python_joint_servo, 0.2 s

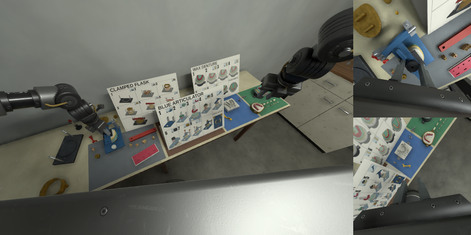R joints 130 62 -125 128 -78 -5 -4, 464 -435 342, 32 -14 -94, -40 -91 0, 26. L joints 91 49 -121 102 -60 -5 -68, 475 377 113, 0 0 -100, -50 -87 0, 36. Torso joints 890. Base. Camera 122 -7 724, 56 -5 -83, -9 -100 0
right.servo_j([2.275, 1.076, -2.184, 2.233, -1.367, -0.091, -0.072])
right.gripper.move(0.026)
left.servo_j([1.595, 0.854, -2.116, 1.785, -1.048, -0.089, -1.190])
left.gripper.move(0.036)
torso.move(0.890)
base.move(0.000, 0.000, 0.000)

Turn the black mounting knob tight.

right.servo_j([2.276, 1.078, -2.184, 2.233, -1.367, -0.091, -0.073])
left.servo_j([1.595, 0.854, -2.111, 1.785, -1.053, -0.089, -1.163])
left.gripper.move(0.044)
